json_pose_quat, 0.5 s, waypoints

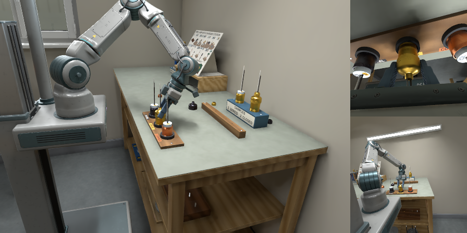R 393 -54 71, -49 6 -87, -12 -99 -1, 46. Base. Camera 215 -931 432, 25 89 -39, 97 -26 2
{"arm": {"position": [0.393, -0.054, 0.071], "rotation": [0.018, -0.965, 0.055, 0.257], "gripper": 0.046}, "base": [0.000, 0.000, 0.000]}

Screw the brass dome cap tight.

{"arm": {"position": [0.393, -0.055, 0.071], "rotation": [0.041, -0.956, 0.140, 0.256], "gripper": 0.061}, "base": [0.000, 0.000, 0.001]}
